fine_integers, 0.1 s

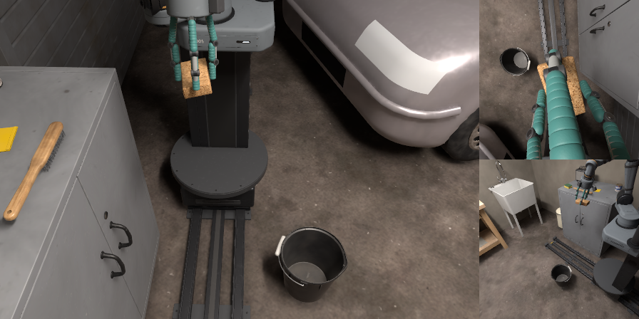R 476 4 1005, 30 2 -96, 60 -78 17, 74. Base. Camera 1220 125 1539, -68 -2 -73, -3 100 0
47599,412,100517,28609,10022,4431,7444,0,0,0

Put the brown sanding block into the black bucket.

46208,5463,100363,29122,9674,4450,6577,0,0,0
